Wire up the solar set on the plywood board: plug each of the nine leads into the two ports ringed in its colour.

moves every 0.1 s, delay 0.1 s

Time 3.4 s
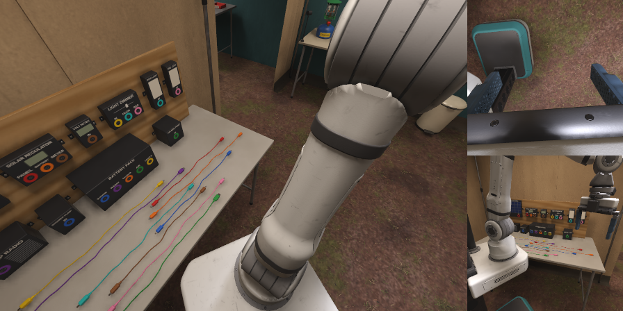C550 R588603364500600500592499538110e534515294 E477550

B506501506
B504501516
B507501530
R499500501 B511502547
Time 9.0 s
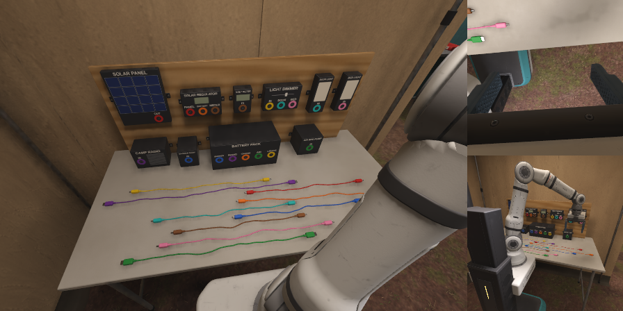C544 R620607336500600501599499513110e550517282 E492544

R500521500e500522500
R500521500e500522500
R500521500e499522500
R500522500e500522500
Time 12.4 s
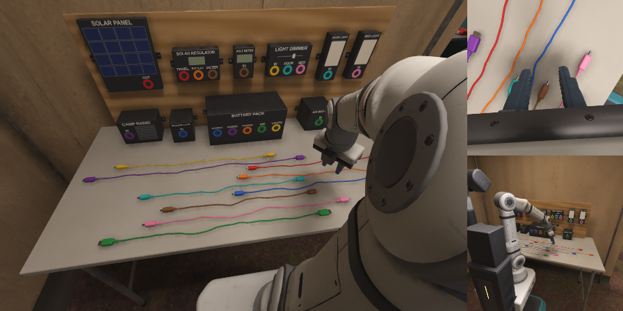C544 R572612355530593521558499418033e530515264 E492544

R468509510503523494500
R467510511503523493500
R468509510503522493500
R472508509503519494500
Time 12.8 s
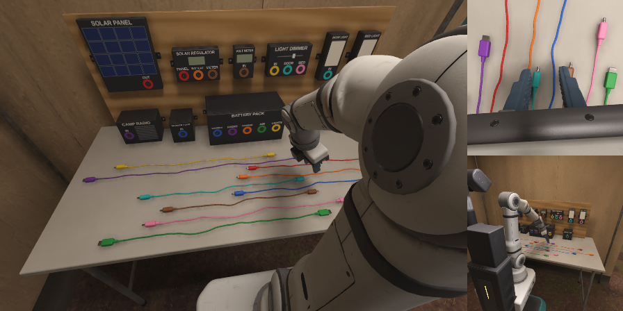C544 R559615359544589513530499405033e532515274 E492544

R483505506502512497500
R494503502501505499500
hold
hold
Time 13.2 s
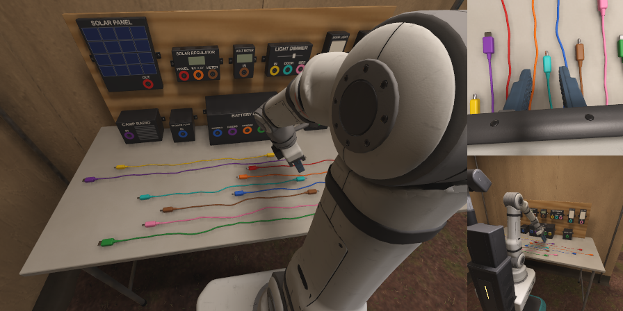C544 R553617361550586508516500401033e531515279 E492544

hold
R505511500500501501497
R510522501500502501500
R513529501500503500500
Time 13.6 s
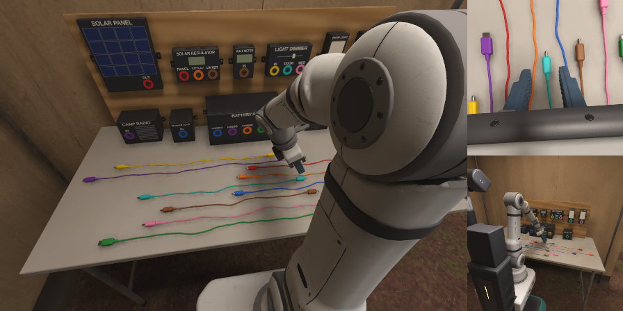C544 R555621361549587507514500401030e531516282 E492544

R511526500500502500500
R508521500
R505516500
R503514500
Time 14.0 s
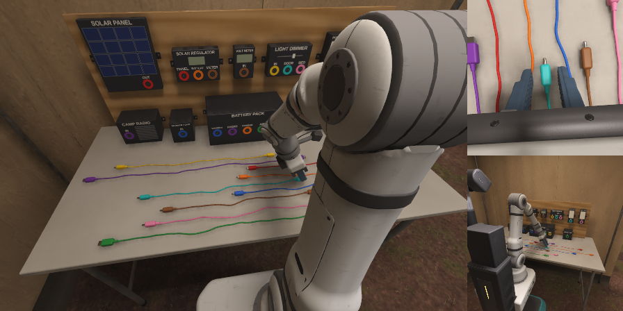C544 R558630361549587506512500401030e531517289 E492544

R503512500
R502508501
hold
hold
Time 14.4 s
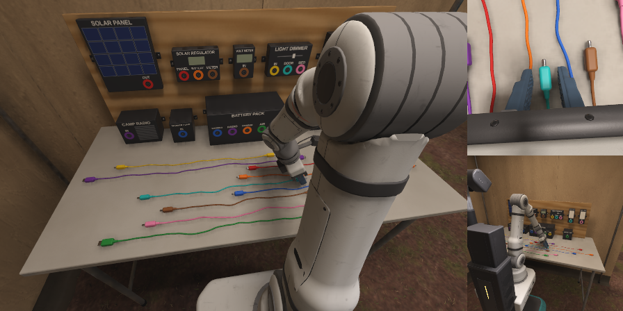C544 R559634362549587506512500401030e531517292 E492544

R500500500500500500470
hold
hold
hold
hold
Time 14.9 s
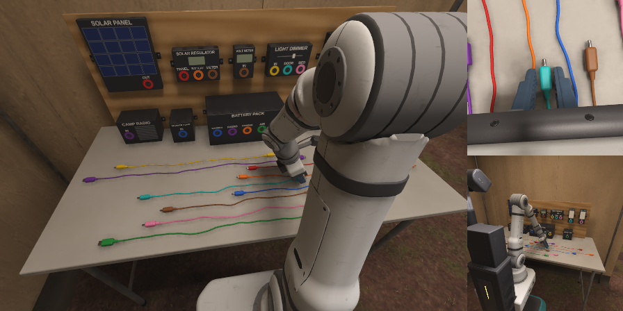C544 R559634362549587506512500401014e531517292 E492544

hold
hold
hold
R500485501
R500469503500498500500
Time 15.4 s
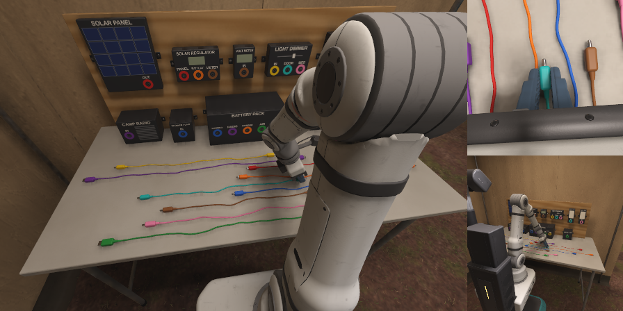C544 R559632362549587506512500401013e531517290 E492544

R500454512500490500500
R500449523500482500500
R500444535500473500500
R500442541500467500500
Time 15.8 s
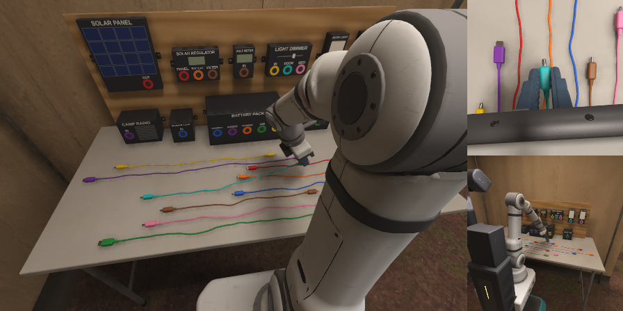C544 R559609372545587520540500408013e532515279 E492544

R499444546500464500500
R498448549500464500500
R496455551500464500500
R496461552500464500500
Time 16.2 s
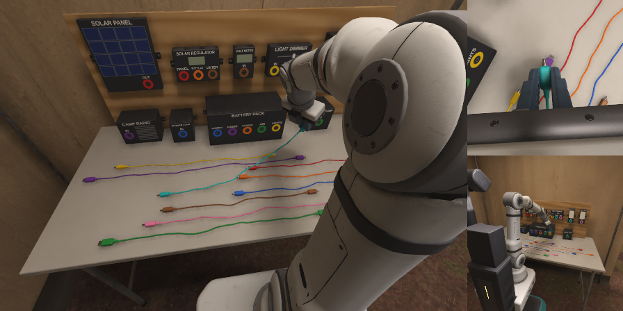C544 R558589392530587539579500438013e533515278 E492544

R496466554501464500500
R495469556501464500500
R494473558501464500500
R494476557500464500500
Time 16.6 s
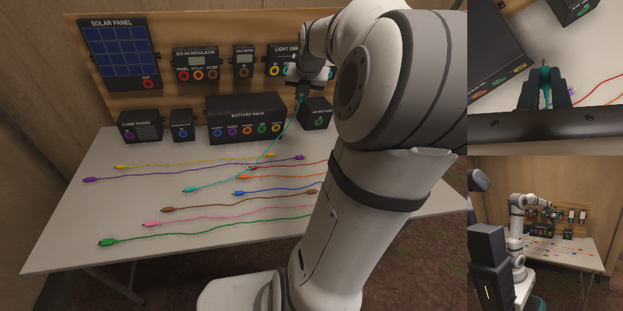C544 R557578411511587548597500477013e536517292 E492544

R495481550500468500500
R496485540501475500500
R497491523501485500500
hold
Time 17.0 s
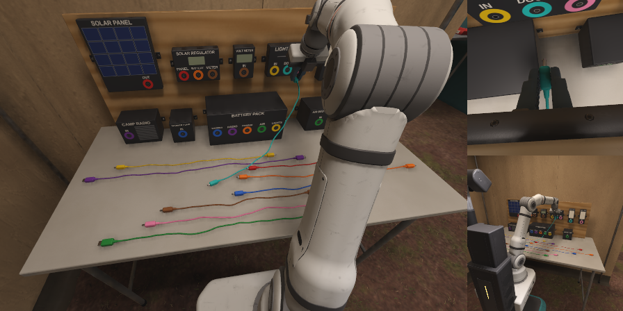C544 R555572428493587549599500513013e540523308 E492544

hold
hold
R500500500
R499499506
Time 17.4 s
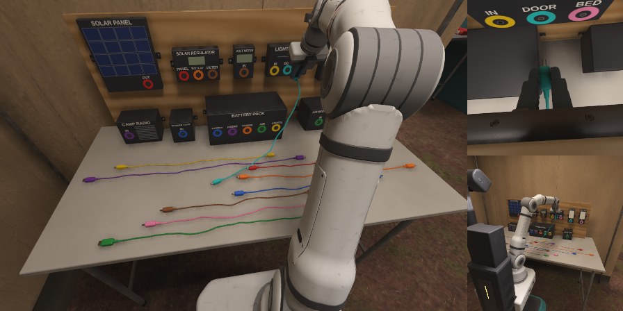C544 R555571428493587549599500513013e540523308 E492544

R498499517
R497500525
R496500526
R497499521
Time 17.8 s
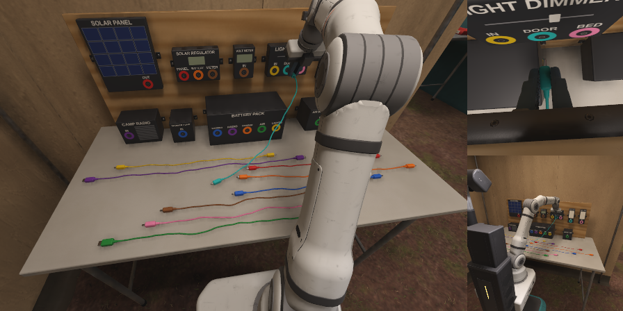C544 R554571436493587549599500513013e541527316 E492544

R497500517
R498500515
R498499513
R499498510
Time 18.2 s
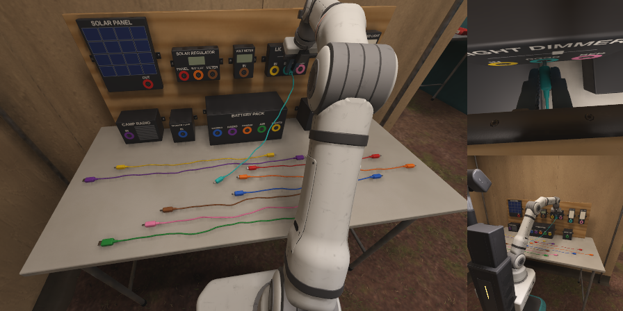C544 R553571442493588547599500514013e541531323 E492544

R499499509
hold
hold
hold
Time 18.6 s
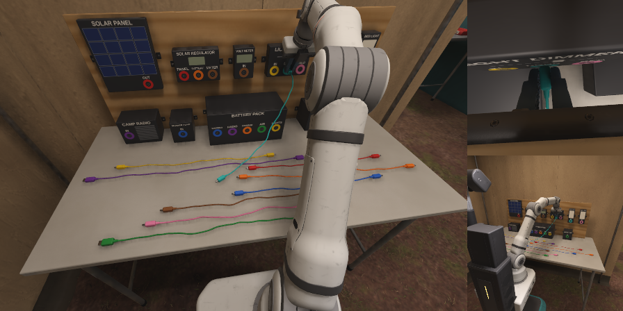C544 R553571443493588547599500514013e541532325 E492544

hold
R499499509
R498499512
R498499513
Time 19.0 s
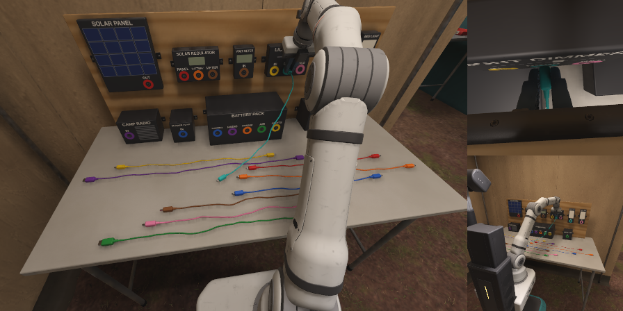C544 R553571444493588546599501514013e541533326 E492544

hold
hold
R499500506
R500501500
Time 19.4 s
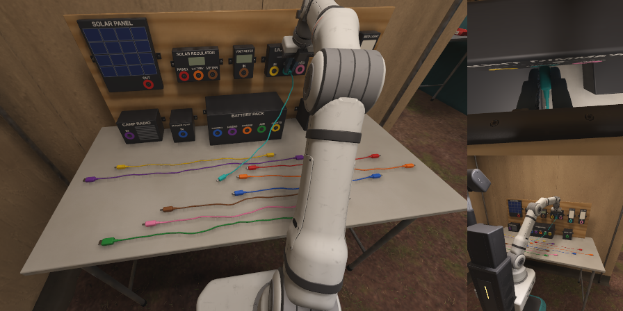C544 R553571443493589546599501513013e541533326 E492544

R500501498
hold
hold
R500500498500500500515
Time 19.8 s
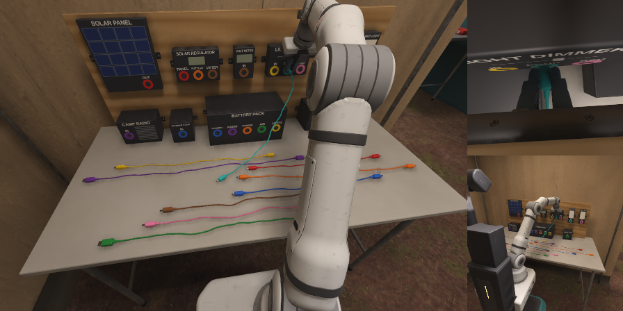C544 R553572443493587549599500513013e541531322 E492544

hold
hold
R501500499499500500500
R501499498
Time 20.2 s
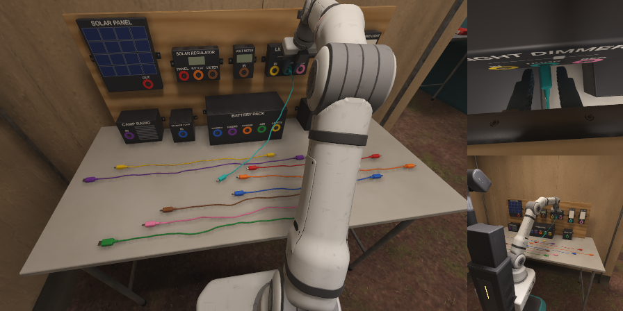C544 R553572442493587549599500513028e541530322 E492544

R501490489500499500500
R500481477500497500500
R491481467500488500500
R479490464500478500503
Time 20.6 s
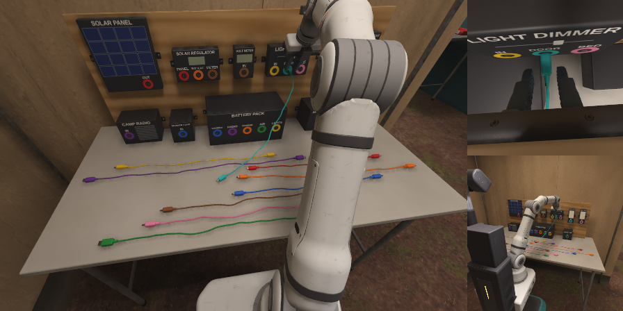C544 R552566435490587549598500520028e540526315 E492544

R469499463500470500500
R465503461500466501500
R464506461500465501500
R464509461500464501500
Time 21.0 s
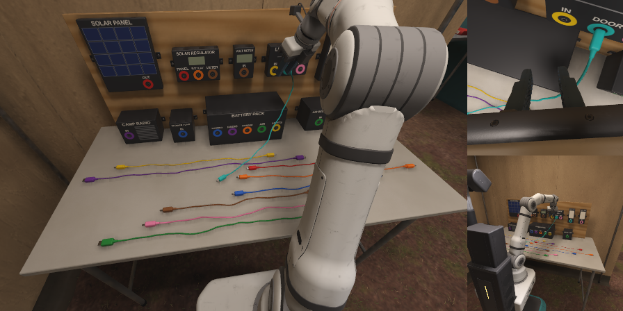C544 R539567419470587540580500560031e539521305 E492544

R464515461499464500500
R464522461499464500500
R465529460499464500500
R466533459500464501500
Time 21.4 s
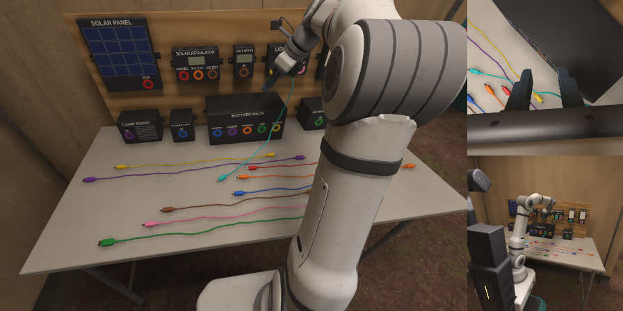C544 R524575404455587521541500591031e537520300 E492544

R466538460500464501500
R467541460500464500500
R468546460500464500500
R468549459499464500500
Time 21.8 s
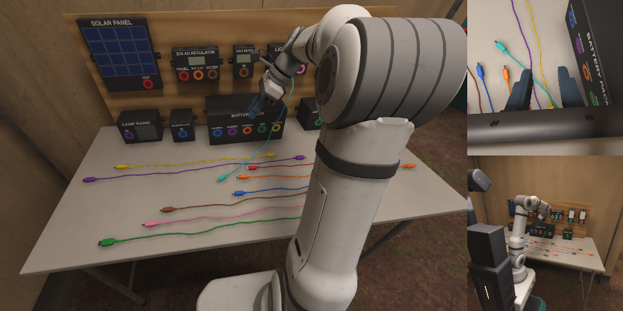C544 R511592387450587497492499600031e534519299 E492544

R469551459499464500500
R470551461500465500500
R475546466500470501500
R481537474500476501500
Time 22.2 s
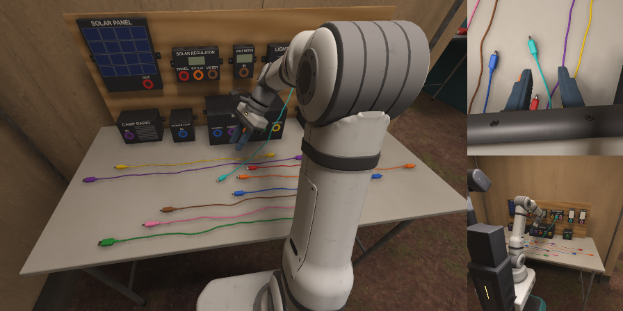C544 R498613372457587474447500585031e529521304 E492544

R490521485500486500500
R496508494
hold
hold
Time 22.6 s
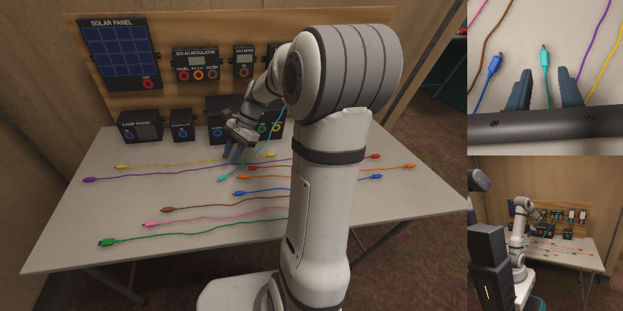C544 R496618368461587469437500578031e528522306 E492544

hold
hold
R494511495
R489522490
R487528488
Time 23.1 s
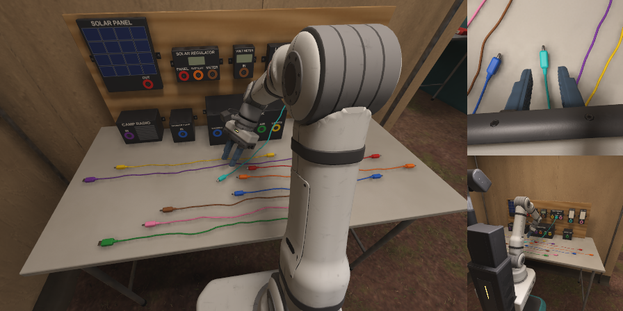C544 R494622366461587469437500578031e527522306 E492544

R489526490
R492522492
R495517495
R497514497
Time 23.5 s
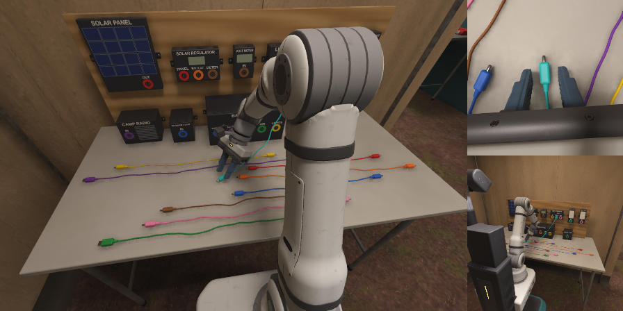C544 R490632363461587469437500578031e525523309 E492544

R498513498
R499509499
hold
hold
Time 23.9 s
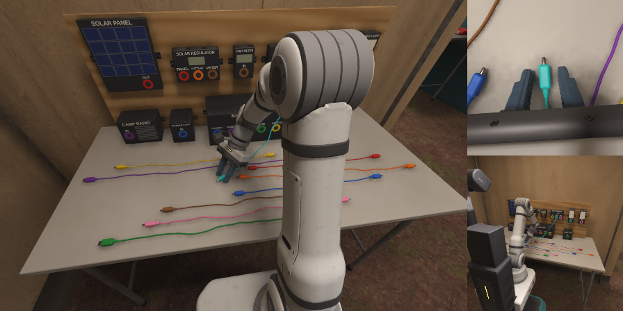C544 R489635363461586469437500578031e524524311 E492544

R500502500500500500469
hold
hold
hold
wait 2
